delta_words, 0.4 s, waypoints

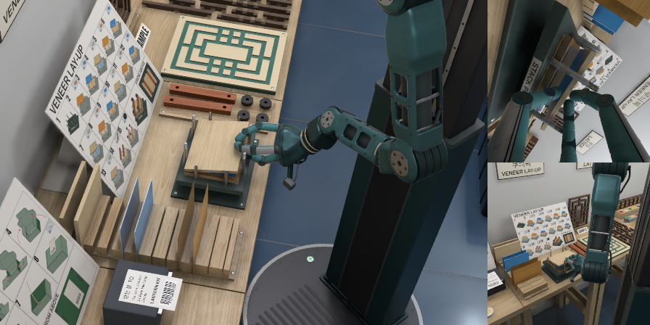R 92 1385 1269, -96 23 17, -23 -97 4, 13, tips 0 -22 152, 9 5 151, -9 5 152. Base. Camera 1487, 5 75 66, 100 -7 0

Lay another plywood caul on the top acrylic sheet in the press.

R right 11 down 2 near 1 close 1t500501500i500500500m500500500 B500500500
